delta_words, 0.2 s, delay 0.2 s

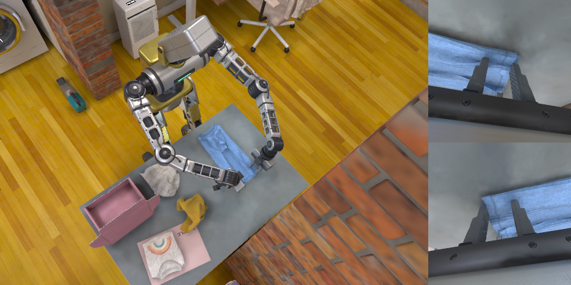R 239 1523 502, 29 93 23, -62 0 79, 36. L 325 1521 569, -29 93 -23, 62 0 -79, 34. Base. Camera 1546, 8 90 42, 100 -8 0

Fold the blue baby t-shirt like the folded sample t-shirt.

R right 1 down 6 tipaway 0 L down 7 tipaway 0 B500500500
